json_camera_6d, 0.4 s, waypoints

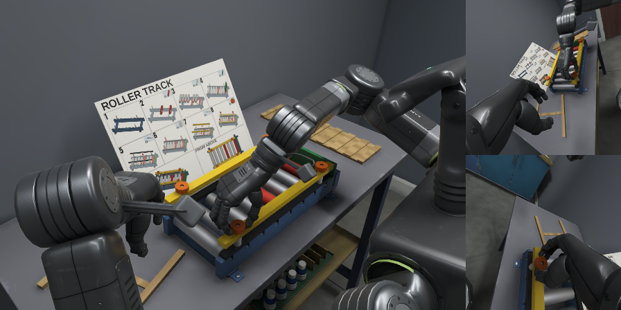R 11 141 803, -2 83 56, -93 19 -31, 28, tips 16 26 124, 23 69 125, 6 69 124, -10 40 64, -21 39 58. L -122 110 564, -1 72 70, -9 69 -72, 38, tips 15 -20 124, 24 -73 125, 6 -73 125, -10 -40 66, -22 -39 60. Base. Camera 693, 2 -83 -56
{"right": {"position": [0.011, 0.141, 0.803], "rotation": [0.360, 0.530, -0.768, -0.933, 0.189, -0.306], "gripper": 0.028, "thumb": [0.016, 0.026, 0.124], "index": [0.023, 0.069, 0.125], "middle": [0.006, 0.069, 0.124], "ring": [-0.010, 0.040, 0.064], "little": [-0.021, 0.039, 0.058]}, "left": {"position": [-0.122, 0.110, 0.564], "rotation": [0.996, 0.068, -0.053, -0.086, 0.693, -0.716], "gripper": 0.038, "thumb": [0.015, -0.020, 0.124], "index": [0.024, -0.073, 0.125], "middle": [0.006, -0.073, 0.125], "ring": [-0.010, -0.040, 0.066], "little": [-0.022, -0.039, 0.060]}, "base": [0.000, 0.000, 0.000]}

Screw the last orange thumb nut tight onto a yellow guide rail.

{"right": {"position": [0.010, 0.140, 0.803], "rotation": [0.931, 0.222, -0.291, -0.365, 0.521, -0.772], "gripper": 0.036, "thumb": [0.015, 0.022, 0.124], "index": [0.024, 0.072, 0.125], "middle": [0.006, 0.072, 0.125], "ring": [-0.010, 0.040, 0.066], "little": [-0.021, 0.039, 0.060]}, "left": {"position": [-0.123, 0.110, 0.564], "rotation": [0.996, 0.068, -0.054, -0.086, 0.693, -0.716], "gripper": 0.038, "thumb": [0.016, -0.020, 0.124], "index": [0.024, -0.073, 0.125], "middle": [0.006, -0.073, 0.125], "ring": [-0.010, -0.040, 0.066], "little": [-0.021, -0.040, 0.059]}, "base": [0.000, 0.000, 0.000]}
